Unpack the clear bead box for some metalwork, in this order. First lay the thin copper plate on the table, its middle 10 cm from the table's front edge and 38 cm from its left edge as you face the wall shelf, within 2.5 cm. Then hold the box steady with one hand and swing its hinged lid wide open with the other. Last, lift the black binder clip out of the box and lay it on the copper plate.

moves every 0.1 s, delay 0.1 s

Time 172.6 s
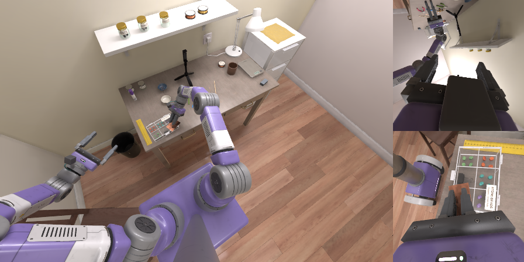C563 R458716373460576449421500562016e510629349 L399649315540519590421458544094e401574232

hold
R500500500500500500497
hold
R500500500500500500497
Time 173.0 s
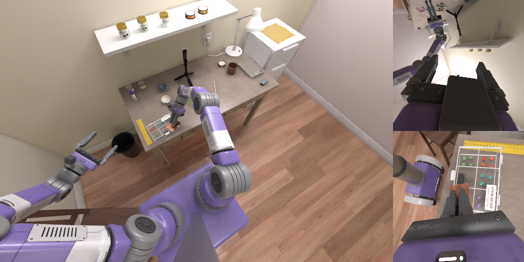C563 R458716373460576449421500562010e510629349 L399649315540519590421458544094e401574232

hold
R500500500500500500540
R500500500500500500540
R500500500500500500540
R500500500500500500540
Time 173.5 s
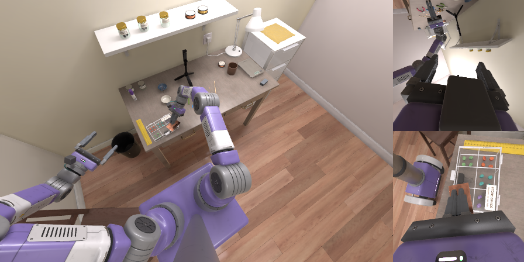C563 R458716373460576449421500562004e510629349 L399649315540519590421458544094e401574232

R500500500500500500540
R500500500500500500533
hold
hold
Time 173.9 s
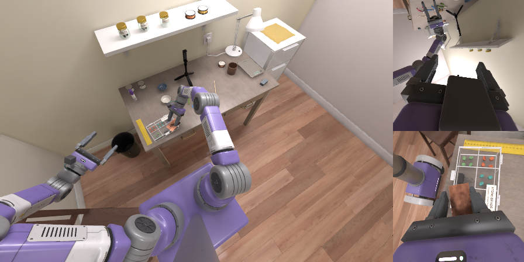C563 R458716373460576449421500562058e510629349 L399649315540519590421458544094e401574232

R500501500
R500507499501500501500
R500515499502500502500
R499517499
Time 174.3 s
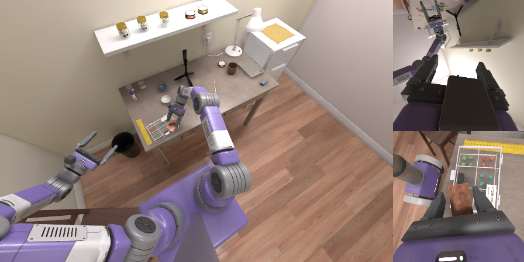C563 R458718373460577450421499562066e510629349 L399649315540519590421458544094e401574232

R499513499501500501500
R500507499
hold
hold
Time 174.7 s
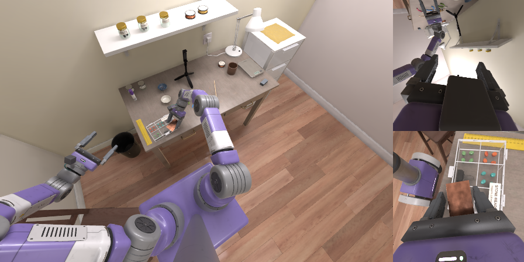C563 R457723373458577451421497562066e510633349 L399649315540519590421458544094e401574232

hold
R500501500500500500497
R500501500500500500496
hold
hold
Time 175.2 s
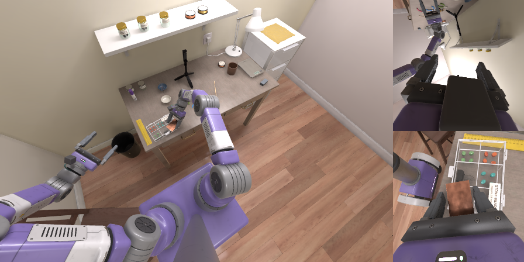C563 R457723373458576451421496562066e511633349 L399649315540519590421458544094e400574232

R501501499500500499497
hold
R500502500500500499497
hold
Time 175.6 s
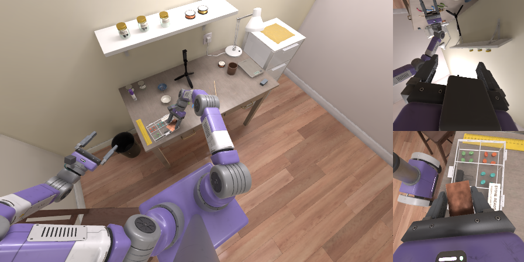C563 R457723373458577451421496562059e511632349 L399649315540519590421458544094e401574232

hold
hold
R500497500
R500493500
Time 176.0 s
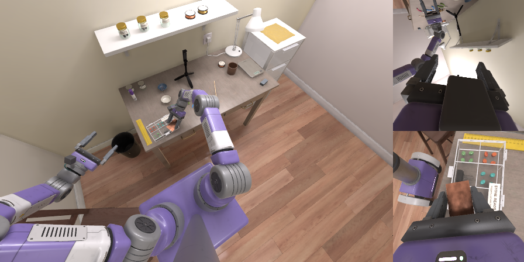C563 R457723373458577451421496562058e510633349 L399649315540519590421458544094e400574232

R500490500
R500489499499500500497
R500489500
R500491500
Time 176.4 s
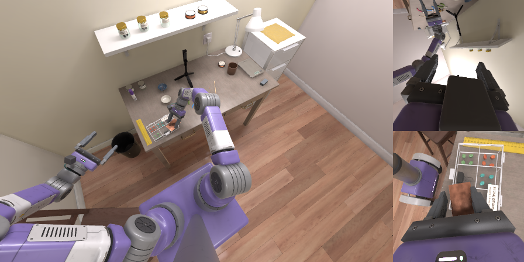C563 R457719373458577451421497562056e511629349 L399649315540519590421458544094e401574232

R500495500
hold
R500500500500500500497
hold
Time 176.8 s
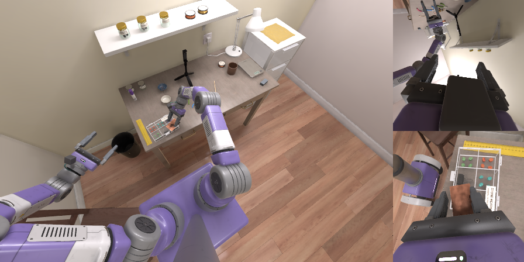C563 R457717373458576451421497562053e511627349 L399649315540519590421458544094e401574232

R500500500500500500497
hold
R500500500500500500497
hold
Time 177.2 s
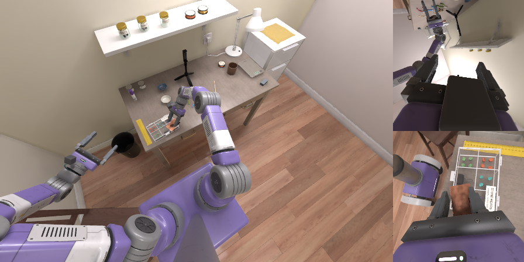C563 R457717373458576451422497562047e511627349 L399649315540519590421458544094e401574232

R500500500500500500497
hold
R500500500500500500497
hold
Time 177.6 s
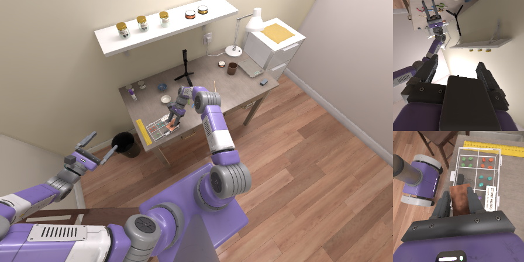C563 R457717373458576451422497562041e511627349 L399649315540519590421458544094e401574232

R500500500500500500497
hold
R500500500500500500497
hold
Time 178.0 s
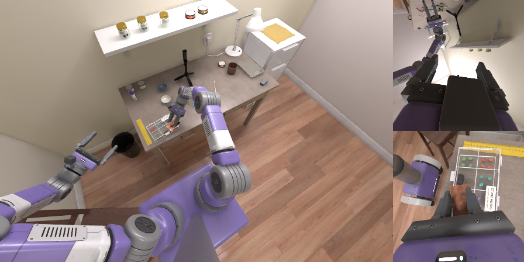C563 R457717373458576451422497562035e511627349 L399649315540519590421458544094e401574232

R500500500500500500497
hold
R500500500500500500497
hold
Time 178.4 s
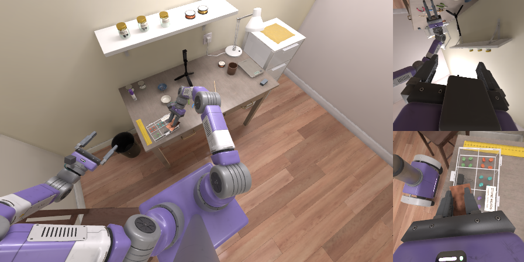C563 R457717373458576451422497562029e511627349 L399649315540519590421458544094e401574232

R500500500500500500497
hold
R500500500500500500497
hold
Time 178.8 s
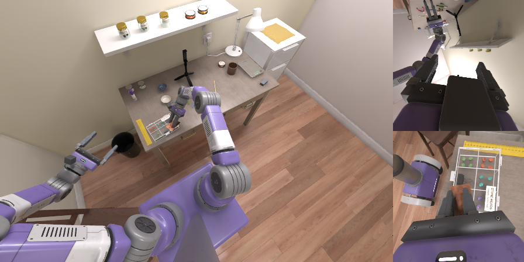C563 R457717373458576451422497562023e511627349 L399649315540519590421458544094e401574232

R500500500500500500497
hold
R500500500500500500497
R499503500500500500517
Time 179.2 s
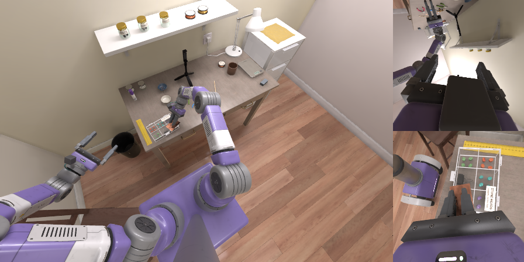C563 R457717373458576451422497562017e511627349 L399649315540519590421458544094e401574232

R498510501499500499500
R498514501499500498500
R498513500499499498500
R499509501
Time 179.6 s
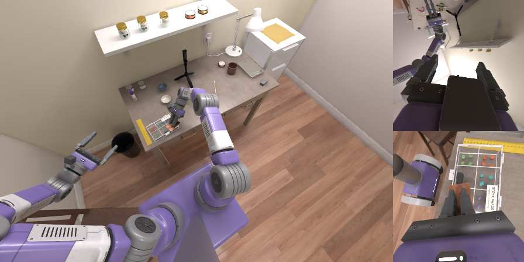C563 R457720373459576450421499562022e510631349 L399649315540519590421458544094e401574232

R502504503
R505501505
R507501505
R507501504
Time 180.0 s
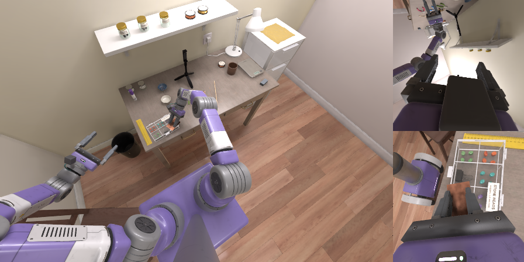C563 R457722374460577449421500561034e509635349 L399649315540519590421458544094e401574232

R506501504
R505500504
R503497502
R503494503500500500533
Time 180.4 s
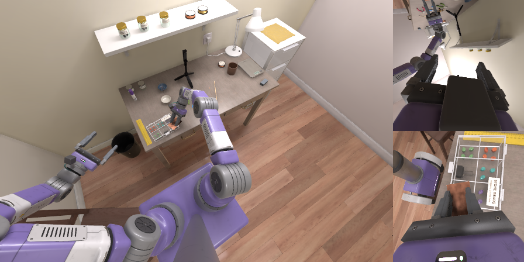C563 R460722376460577449421500561034e510636349 L399649315540519590421458544094e401574232

R506495508
R510498513
R510499514
R508499511
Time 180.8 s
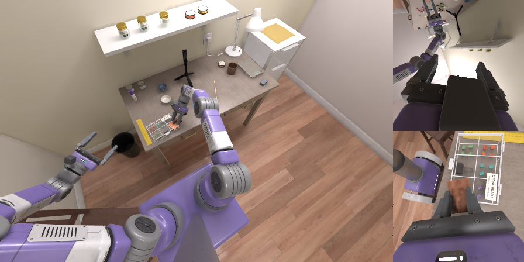C563 R463720379460577449421500561041e511638349 L399649315540519590421458544094e401574232

hold
R502500501
hold
hold
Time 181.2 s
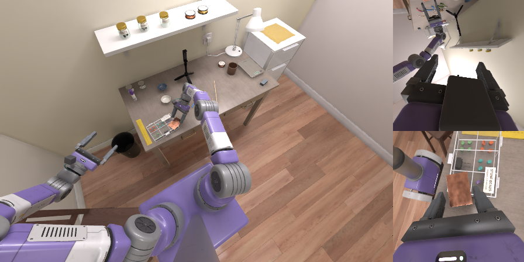C563 R465720382460577449421500561067e511642349 L399649315540519590421458544094e401574232

hold
hold
R500502501
R500504502
R501506502
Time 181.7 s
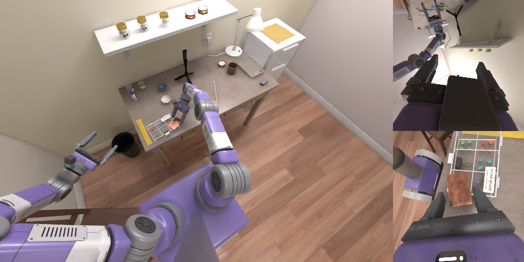C563 R465720382460577449421500561067e511642349 L399649315540519590421458544094e401574232

R501506501
R500506501
R500505501
hold
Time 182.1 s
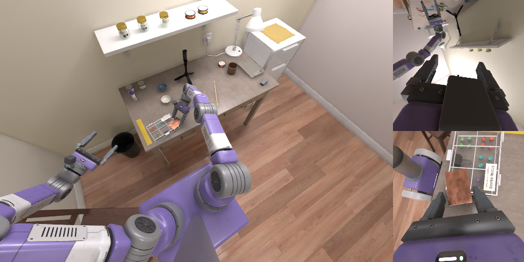C563 R465723383460577449421500561067e510647348 L399649315540519590421458544094e401574232

hold
R500500500500500500496
hold
R500500500500500500496
